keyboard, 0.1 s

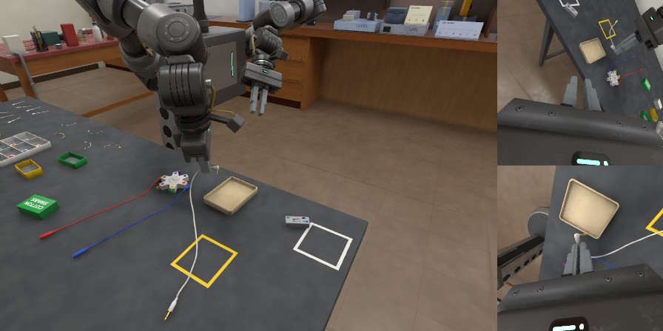R -98 350 545, 6 96 26, 4 26 -97, 3. L 22 297 750, -13 69 -71, -92 -36 -17, 13. Camera 440, 0 54 84, 100 0 0

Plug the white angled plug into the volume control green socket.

R> d8 r3 w14 i1 e2 x3 L> a5 f2 s9 k1 q5 j8
